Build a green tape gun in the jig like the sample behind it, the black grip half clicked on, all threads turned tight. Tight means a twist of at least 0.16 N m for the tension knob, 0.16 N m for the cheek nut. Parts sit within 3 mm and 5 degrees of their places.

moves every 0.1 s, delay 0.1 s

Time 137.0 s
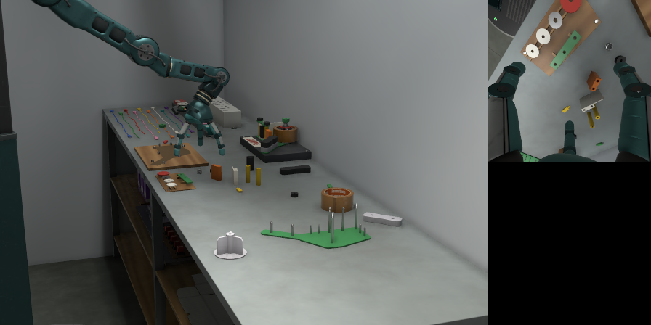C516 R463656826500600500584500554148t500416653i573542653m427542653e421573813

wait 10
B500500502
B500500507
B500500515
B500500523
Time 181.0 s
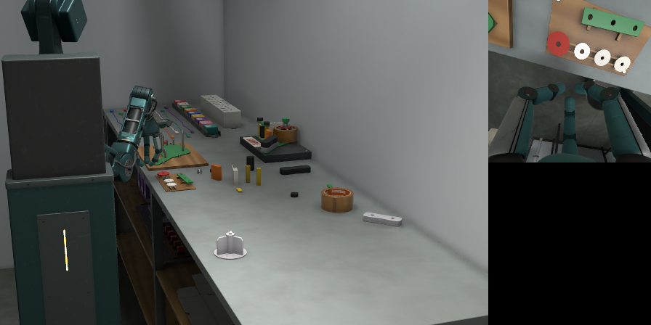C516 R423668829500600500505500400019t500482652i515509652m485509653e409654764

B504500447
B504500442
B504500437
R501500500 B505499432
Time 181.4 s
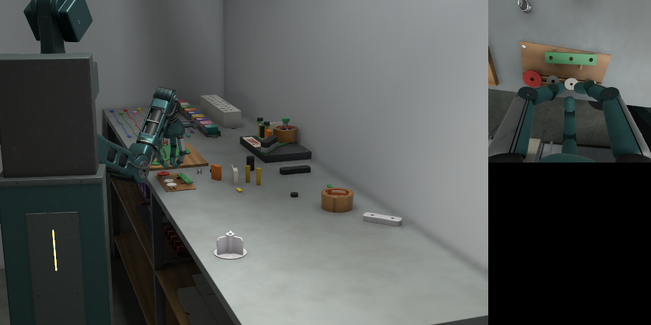C516 R446668823500600500489500401019t500482652i515509652m485509653e423654761

R501500499 B505499427
B505499424
B505499421
B505499418
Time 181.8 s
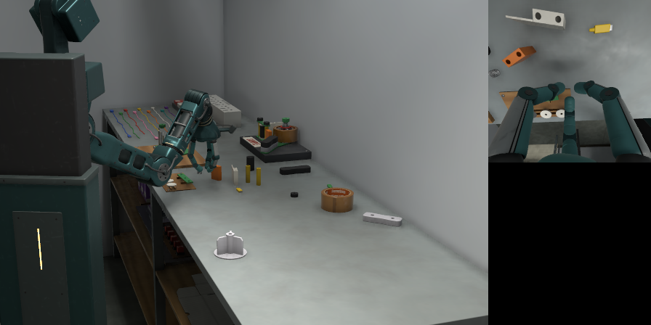C516 R476668809500600500468500405019t500482652i515509652m485509653e440654753

B506499415
R500500500500501500500 B506499414
B506499413
B505499412
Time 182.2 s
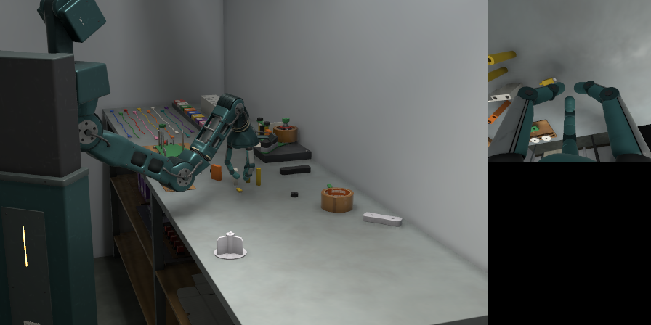C516 R506668785500600500445500417019t500482652i515509652m485509653e458654740

B505499412
B506499413
B506499416
B505499418
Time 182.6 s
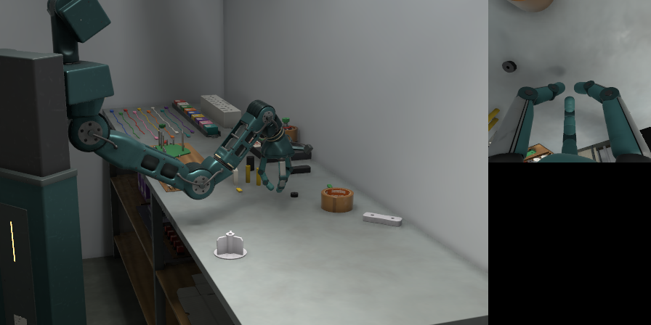C516 R530668754500600500425500433019t500482652i515509652m485509653e472654722

B505499420
B505499423
B505499427
B504499432
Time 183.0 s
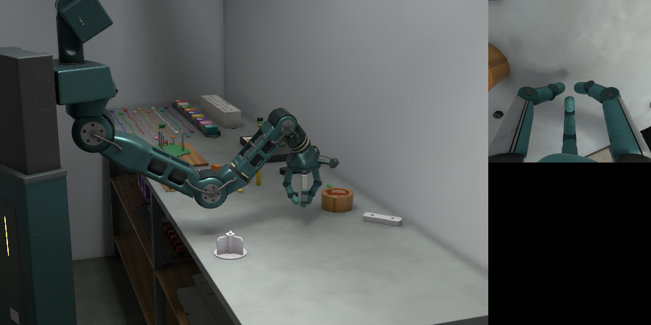C516 R544668721500600500412500452019t500482652i515509652m485509653e480654704

B504499436
B503499441
B503499447
R500500501 B503499453
